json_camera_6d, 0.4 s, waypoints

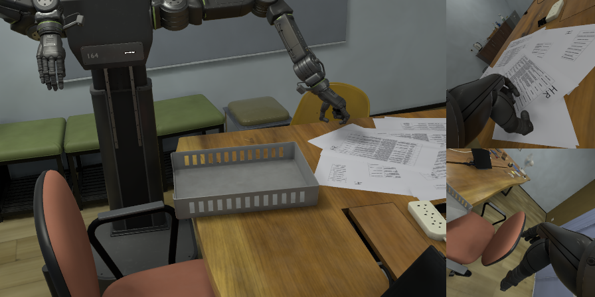R -425 -181 1406, 4 89 44, 16 43 -89, 81, tips 13 -10 103, 18 89 104, 3 90 105, -11 90 102, -24 88 86. L 358 -79 1732, 6 90 43, -88 -15 44, 20, tips 14 -17 90, 14 -62 91, 5 -37 62, -8 -34 56, -18 -33 50. Camera 1536, -5 -90 -44
{"right": {"position": [-0.425, -0.181, 1.406], "rotation": [0.987, -0.108, 0.122, 0.157, 0.433, -0.888], "gripper": 0.081, "thumb": [0.013, -0.010, 0.103], "index": [0.018, 0.089, 0.104], "middle": [0.003, 0.090, 0.105], "ring": [-0.011, 0.090, 0.102], "little": [-0.024, 0.088, 0.086]}, "left": {"position": [0.358, -0.079, 1.732], "rotation": [-0.467, 0.408, -0.784, -0.882, -0.154, 0.445], "gripper": 0.020, "thumb": [0.014, -0.017, 0.090], "index": [0.014, -0.062, 0.091], "middle": [0.005, -0.037, 0.062], "ring": [-0.008, -0.034, 0.056], "little": [-0.018, -0.033, 0.050]}}

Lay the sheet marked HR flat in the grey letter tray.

{"right": {"position": [-0.425, -0.181, 1.406], "rotation": [0.987, -0.108, 0.122, 0.157, 0.432, -0.888], "gripper": 0.081, "thumb": [0.013, -0.010, 0.103], "index": [0.018, 0.089, 0.104], "middle": [0.003, 0.090, 0.105], "ring": [-0.011, 0.090, 0.102], "little": [-0.024, 0.088, 0.086]}, "left": {"position": [0.367, -0.017, 1.760], "rotation": [-0.467, 0.408, -0.785, -0.882, -0.154, 0.445], "gripper": 0.020, "thumb": [0.014, -0.017, 0.090], "index": [0.014, -0.062, 0.091], "middle": [0.006, -0.037, 0.062], "ring": [-0.009, -0.034, 0.056], "little": [-0.018, -0.033, 0.051]}}
